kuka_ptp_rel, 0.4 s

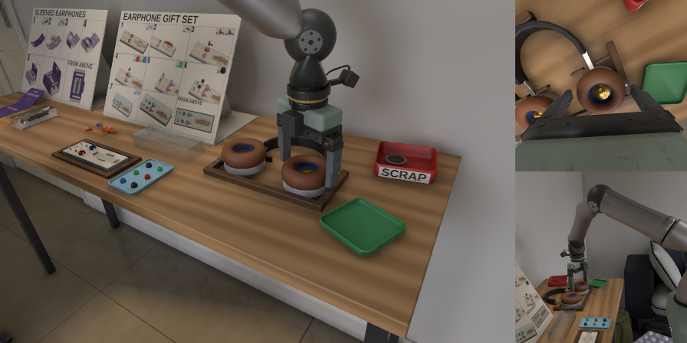R joints 16 59 -36 80 39 54 139, 523 -381 46, 0 0 -100, -37 -93 0, 110. Torso joints 500. Camera 29 -608 374, 70 48 -53, 53 -84 -6

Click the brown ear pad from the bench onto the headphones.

PTP_REL {A1 -3.09, A2 -7.74, A3 -2.79, A4 5.92, A5 -2.61, A6 2.20, A7 0.02}
